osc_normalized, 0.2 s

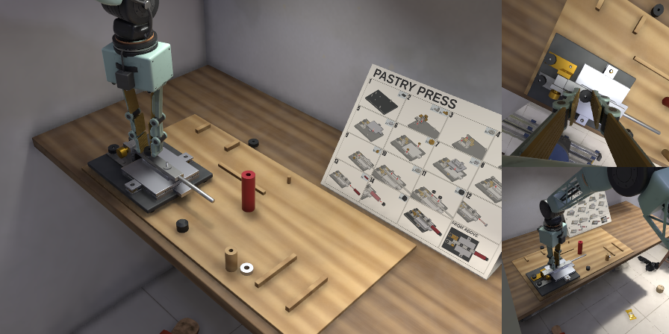R 973 63 107, 0 0 -100, 35 -94 0, 26. Base. Camera 382 -864 844, 56 57 -60, 71 -70 0

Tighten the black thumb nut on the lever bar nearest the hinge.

[0.000, 0.000, 0.000, 0.002, -0.005, -0.492, 1.00, 0.000, 0.000, 0.000]
